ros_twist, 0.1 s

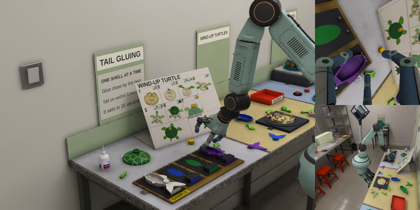R 453 11 73, 58 -19 -79, 15 -93 33, 80, tips 0 -48 147, 41 24 147, -42 24 147. Base. Camera -163 1538 823, 45 -82 -34, -88 -47 -3

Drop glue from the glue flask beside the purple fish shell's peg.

twist: {linear: {x: 0.034, y: 0.040, z: 0.030}, angular: {x: 0.00, y: 0.01, z: 0.09}}
gripper: {position: 0.074}
thumb: {thumb_x: 0.000, thumb_y: 0.049, thumb_z: 0.000}
index: {index_x: -0.044, index_y: -0.021, index_z: 0.000}
middle: {middle_x: 0.045, middle_y: -0.026, middle_z: -0.002}
cmd_vel: {linear: {x: 0.000, y: 0.000}, angular: {z: 0.00}}
